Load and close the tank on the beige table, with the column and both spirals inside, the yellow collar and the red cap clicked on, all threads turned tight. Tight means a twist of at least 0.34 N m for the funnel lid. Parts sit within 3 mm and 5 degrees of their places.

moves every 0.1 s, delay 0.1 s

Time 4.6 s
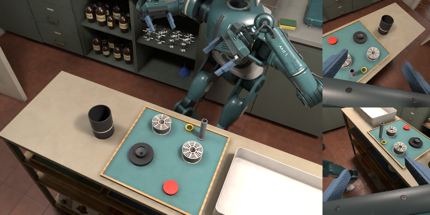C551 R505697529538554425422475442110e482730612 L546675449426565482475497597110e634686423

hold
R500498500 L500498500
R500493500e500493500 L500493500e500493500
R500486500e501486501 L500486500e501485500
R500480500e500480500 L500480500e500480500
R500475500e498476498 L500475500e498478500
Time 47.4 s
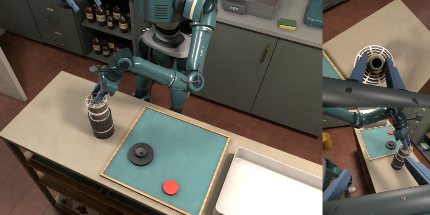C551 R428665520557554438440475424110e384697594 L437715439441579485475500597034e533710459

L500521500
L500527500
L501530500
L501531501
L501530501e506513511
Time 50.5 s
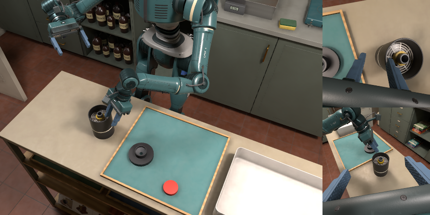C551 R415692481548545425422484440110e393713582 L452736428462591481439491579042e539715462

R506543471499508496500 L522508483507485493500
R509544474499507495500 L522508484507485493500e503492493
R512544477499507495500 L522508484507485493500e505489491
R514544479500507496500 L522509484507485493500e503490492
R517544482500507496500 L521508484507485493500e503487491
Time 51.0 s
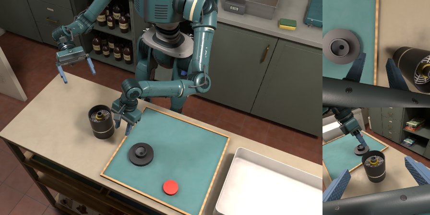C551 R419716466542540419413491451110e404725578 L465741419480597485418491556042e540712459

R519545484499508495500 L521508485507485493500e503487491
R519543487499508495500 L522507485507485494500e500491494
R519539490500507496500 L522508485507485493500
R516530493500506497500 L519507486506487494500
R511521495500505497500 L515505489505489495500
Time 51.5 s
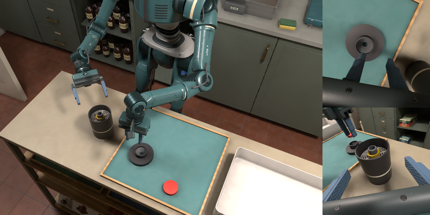C551 R430740457534537413407498463110e419734578 L477745410495600496404496529042e540706455

R505511498 L509503494503493497500
L502501498500498499500
R500500500 L500500500
R500500500
R500500499 L500501500500499500524
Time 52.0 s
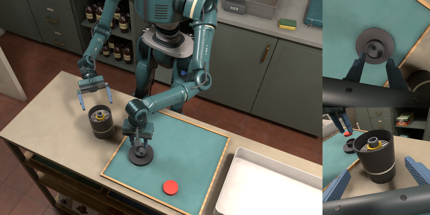C551 R433746456531536412406500467110e424737579 L481747407500600500402500518042e539704454

R501503494 L500506500500493500500
R504507487 L501511500500486500500
R506510481 L501513500500483500500
R507511478 L501514500500483500500e502501500
R506510480 L501514500500483500500
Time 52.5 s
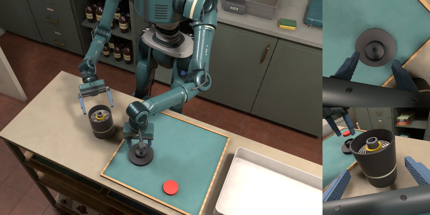C551 R434749451531536412406500467110e425736574 L482751407500600500400500500066e539706455

R505508484 L501513500500483500500
R504506485 L500514501501488500500
R505506486 L500514500500494500500
R505506487 L501514500500498500500
R504505488 L501513500
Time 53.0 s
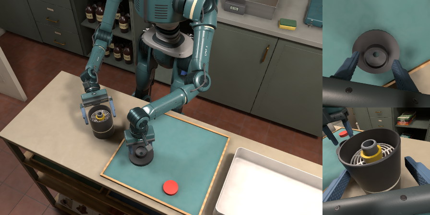C551 R437753441531536412406500467110e428735564 L482759407500600500403500476066e539708457

R502503493 L500508500
hold
hold
hold
R499500500500500500474 L501500500500500500473
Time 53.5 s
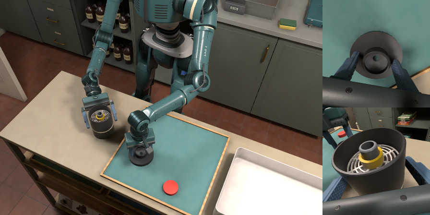C551 R439755438531536412406500467110e429734561 L482762407500600500403500475066e539709457

hold
R500500500
hold
hold
hold
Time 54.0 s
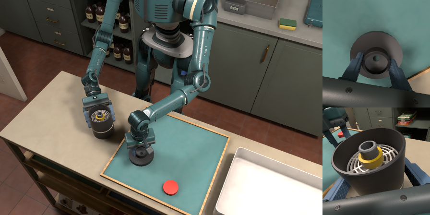C551 R438755438531536412406500467095e429734561 L483762407500600500403500475050e539709457

L500498500
L500489500500498500500
L499479500500495500500
L495470502500490500500
L490464505500486500500
L484465510500484500500e493486492
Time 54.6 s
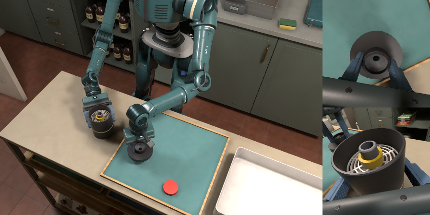C551 R438755438531536412406500467095e429734561 L481752408500600500407500464050e539707456

L479469514500483500500e491483491
L475473516501484500500e485484494
L470477518501484500500e480485496
L469480519501483500500e480484497
L469483519500483500500e478487500
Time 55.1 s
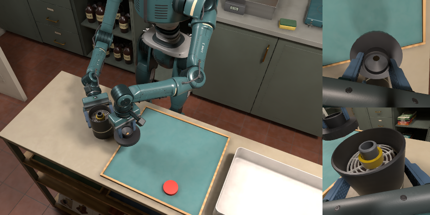C551 R439755438531536412406500467095e429734561 L467736416500600500422500437050e532699453

L468485520500484500500e475489503
L468487522500484500500e475488503
L468489524500483500500e475490506
L469494525501483500500
L471500527501484500500
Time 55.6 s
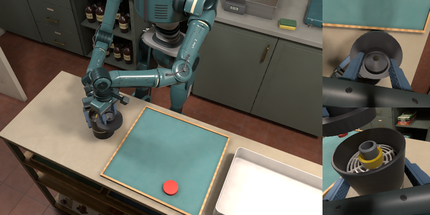C551 R439755438531536412406500467095e429734561 L450729428500600500447500415050e519692454

L475504528500485500500
L481505523500488500500
L487505516500491500500
L494503508
L499501502500499501500
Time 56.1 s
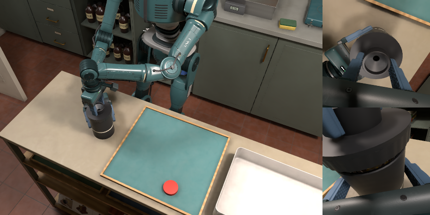C551 R439755438531536412406500467095e429734561 L438731440501600500468500405050e509693460

hold
L500500500500500500500
hold
L500502500
L501505499
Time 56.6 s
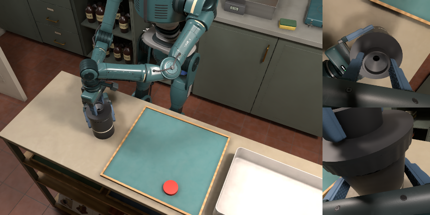C551 R439755438531536412406500467095e429734561 L438731440500600500468500405050e509694460

L501507500
L500507500
L500507500
L500507500
L500505500
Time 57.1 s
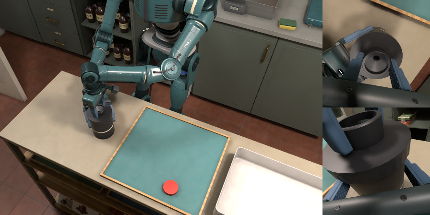C551 R439755438531536412406500467095e429734561 L439735440500600500468500405050e510695461

hold
hold
L500503500501516500500
L500503500501533500500
L500503500500544500500
L500504500500550500500
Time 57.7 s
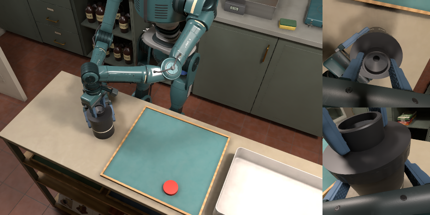C551 R439755438531536412406500467095e429734561 L439735440500600500446500416050e510694460

L500503500500553500500
L500503500500554500500
L500503500500554500500
L500503500500554500500e502497498
L500503500500555501500
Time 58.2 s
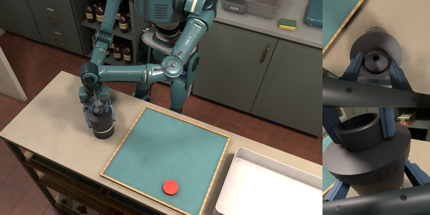C551 R439755438531536412406500467095e429734561 L439735440500600500401500489050e511690457

L500503500500555501500
L500503500500554501500
L499503500500554501500
L499503501500554501500
L499503501500554502500
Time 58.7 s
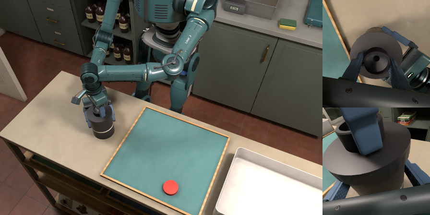C551 R439755438531536412406500467095e429734561 L439735440501600500448501585050e512687456

L499503501500555502500
L499503501500553501500
L499503501500547501500
L500503501500539501500e501501499
L500503501500523501500
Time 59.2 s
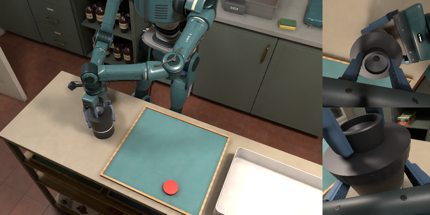C551 R438755438531536412406500467095e429735561 L439736440500600499535500594050e512684454

hold
L499503501501502500500
hold
hold
L500503501500500501513
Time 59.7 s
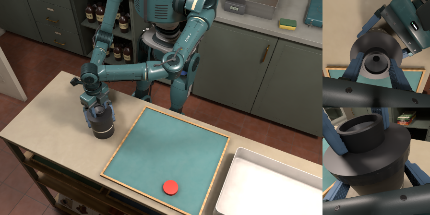C551 R438755438531536412406500467095e429735561 L439736440500600500559500580050e512684455

hold
hold
hold
L500500500
L500499500
L500498499500498500500
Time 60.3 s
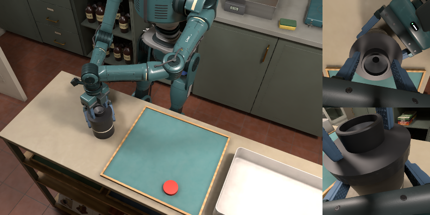C551 R439755438531536412406500467095e429734561 L439736440500600500559501580063e513685454

L500497499500485500500
L500499500500470500500
L500500500501459499500
L500500500501452499500
L500500500500449500500
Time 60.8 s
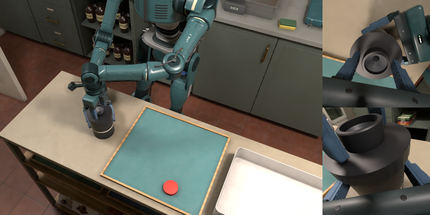C551 R439755438531536412406500467095e429734561 L439735440500600500523500597063e512685455

L500500500500449500500
L500500499500449499500e498508504
L500500500500449499500
L500501500500448500500
L500500500500448500500
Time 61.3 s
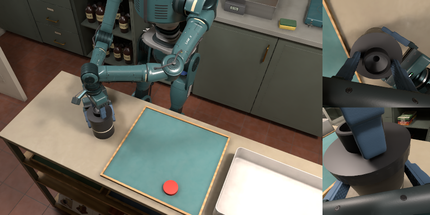C551 R439755438531536412406500467095e429735561 L439735440500600500439500579063e512688456

L500500500500449499500
L500500500500449499500
L500500500500449500500
L500500500500449500500
L500500500501449500500
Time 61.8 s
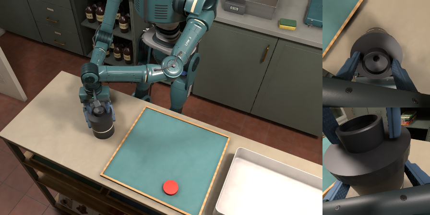C551 R439755438531536412406500467095e429735561 L439735440500600500401500483063e511691457

L500501500501450499500e496508506
L500500500500455499500
L500500500500464500500
L500500500500479500500
hold
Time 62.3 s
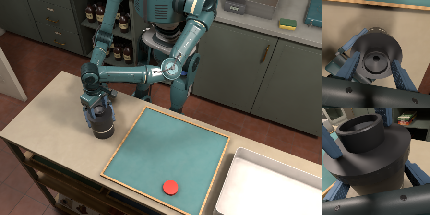C551 R439755438531536412406500467095e429735561 L439735440500600500450500414063e510695460

hold
hold
L500500500500500500475
hold
hold
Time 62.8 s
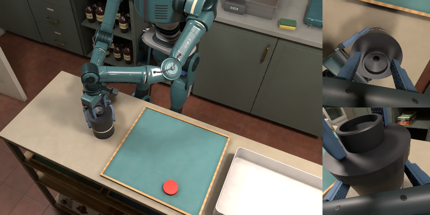C551 R439755438531536412406500467095e429735561 L439736440500600500456500410056e510695460

hold
hold
hold
L500500500500509500500
L500500500500523500500
L500500500500536500500
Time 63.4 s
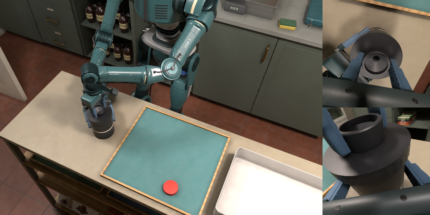C551 R439755438531536412406500467095e429735561 L439736440500600500451500413049e510695460

L500500500500545501500
L500501500500549501500
L500501500499550501500
L500501500499550501500
L500501500500551501500
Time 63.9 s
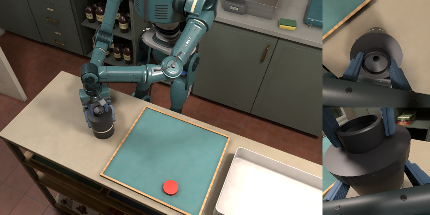C551 R439755438531536412406500467095e429735561 L439736440500600500405500469049e511691458

L500501500500551501500e501498498
L500501500500551501500
L500501500500551501500
L500501500500550501500
L500501500500550501500
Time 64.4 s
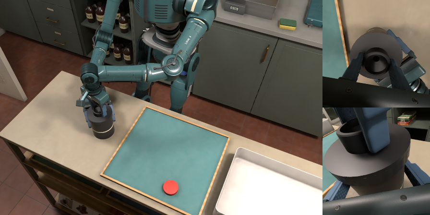C551 R439755438531536412406500467095e429735561 L439736440501600500421501561049e512688456

L500501500501551501500
L500502500501547501500
L500501500501541501500
L500501500501530501500
L500501500501515501500
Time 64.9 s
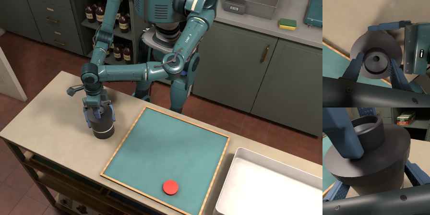C551 R439755438530536412405500468095e429735561 L439736440500600499500501600049e512685455

hold
hold
R500500500500498500515 L500501500501502500522
hold
hold
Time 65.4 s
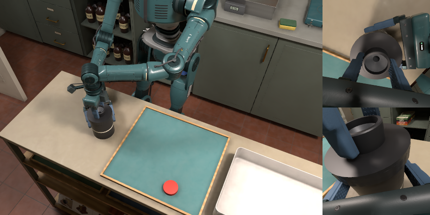C551 R438755438530536412405500468098e429735561 L439736440500600499519501598049e513685455

hold
hold
hold
R500500501 L500498500
R498498504 L500488500499498501500
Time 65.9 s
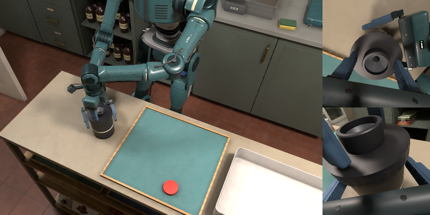C551 R438755438531536412406500467110e429735561 L439736440500600500520500598071e513685455

R497496509 L503479497498496503500
R496495514 L514480486498492506500
R495494517 L526486475497487509500e540505485
R494492519e498503518 L533497469496485510500
R493491522 L535506468496485510500
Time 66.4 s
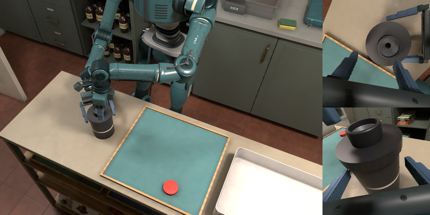C551 R436752445531536412406500467110e427736567 L447728432489599494504506600071e523684450

R492491523501500500500 L535510468496486511500
R491491523502500501500 L534512468496486511500
R490490522502500501500 L535513468496485510500
R488489521502500501500 L535512468497485510500
R486489519502500501500 L534512468496486511500
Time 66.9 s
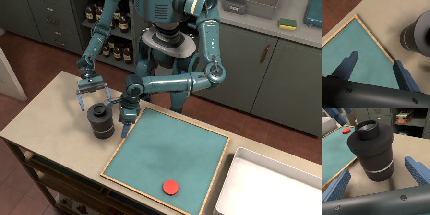C551 R431747458530539413406500467110e423736578 L467734415473594481475512596071e550690448

R484488517502500500500 L535512468496486511500
R483488516502499500500 L536512467496486510500
R482487515502499501500 L535512467496485510500
R481487514502500501500 L535512467496485510500
R481487513502500500500 L536512467496486511500
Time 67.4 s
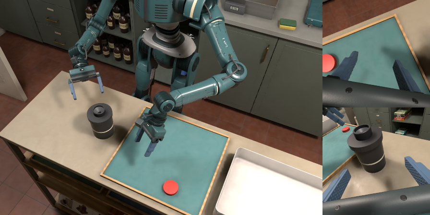C551 R421740467530543415406500467110e416733586 L486741397462586465447511584071e571693452

R482487512502500501500 L536512468496486511500
R484489512502500501500 L536511467496485510500
R486491510 L535511467496485510500
R488492508501500500500 L534511470496487510500
R491494506 L527508476497490508500
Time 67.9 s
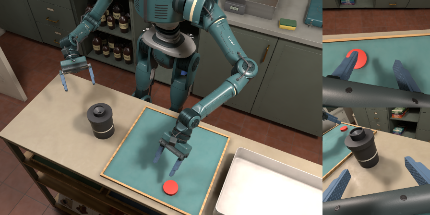C551 R412733473529546416406500467110e409729590 L507747379458574448425503566071e583694458

R495496504501500501500e498499501 L520506483498492505500
R497498502 L510503492
L503501498499499500500
hold
hold
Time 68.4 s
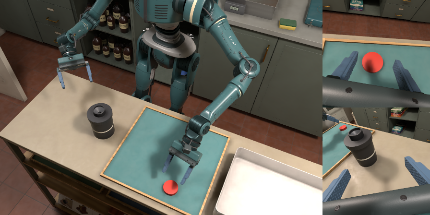C551 R410732475529547417406499467110e408728591 L514749373458569441419500558071e586695460

L497509497
L495518494
L495522492
L496523492
L497519495
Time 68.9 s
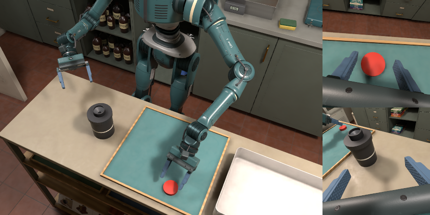C551 R410732475529547417406499467110e408728591 L512757370458570442419500559071e581698459

L499515497
L500513499
L500512500
L500507499
hold
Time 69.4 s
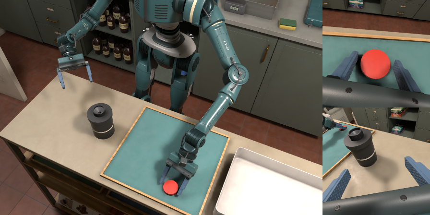C551 R410732475529547417406499467110e408728591 L512765369458570442419500558071e576702459

hold
hold
L500500500500499500475
hold
L500500501
hold
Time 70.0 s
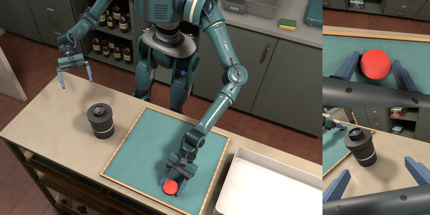C551 R410732475529547417406500467110e408728591 L511765369459570441418500558063e576703459

hold
hold
L499494500500501500500
L498484502500502500500
L490478509500504501500
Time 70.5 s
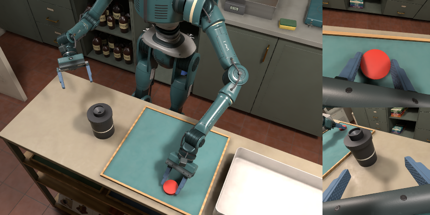C551 R410732475529547417406500467110e408728591 L511764369458570441419500558057e577702459

L478478521500507500500
L468480530500509500500
L466481533500509500500e504494499
L465482534501509500500
L464482535501510500500
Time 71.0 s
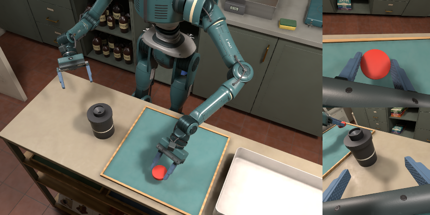C551 R410732475529547417406500467110e408728591 L499752381451569447427500568057e580699459

L464482535500510500500
L464482534500509500500
L464483534500509500500
L465483534500510500500
L465482535501510501500
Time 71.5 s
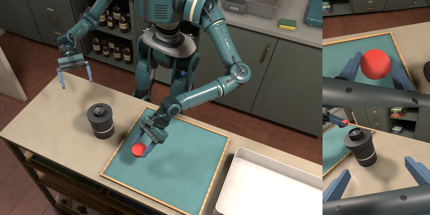C551 R410732475529547417406500467110e408727591 L478742400443570457440501580057e577699457

L465482535501509500500e483500493
L464483534500509500500
L465483534500510500500
L465483534500510500500
L465482535500510500500
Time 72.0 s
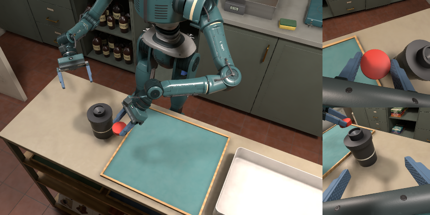C551 R410732475529547417406500467110e408728591 L458733419436570468456500590057e567700454

L465484534500509500500
L466486534500509500500
L472493529500508501500
L480503520500506501500
L489507510501504500500
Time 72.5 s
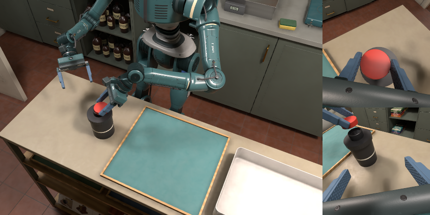C551 R410732475529547417406499467110e408728591 L441725436431570479471500596057e551702452

L496504504
L499500501500500500500
hold
L500500500
L500502500
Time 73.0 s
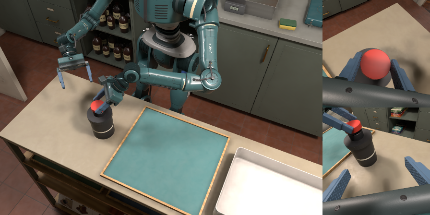C551 R410732475529547417406499467110e408728591 L437727440431570482475500597057e549703453

L500505500
L500508499
L500509499
L501510500
L501511500
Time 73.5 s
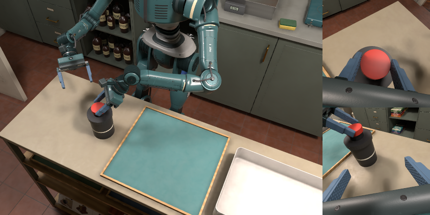C551 R410732475529547417406500467110e408728591 L437730439430570482475500597057e549704453

L500511500500500499500
L500514500501500497500
L500517500
hold
L500512500501500498500
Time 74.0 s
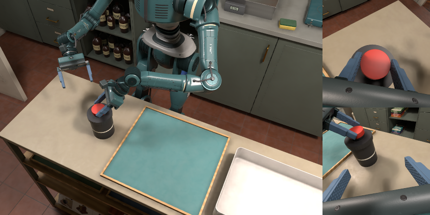C551 R410731475529547416406499467110e408728591 L437732439430569482475500597057e549705454

L500505500501500499500
L500499500
L500495500
L500494500e500494497
L500494500
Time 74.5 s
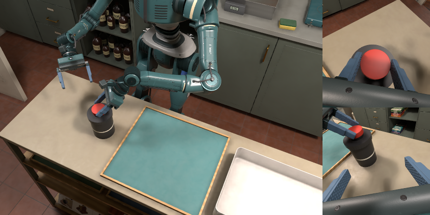C551 R410732475529547417406500467110e408728591 L437731439431570482475500597057e549705454

hold
hold
hold
L500501500
L500504500
L500504500
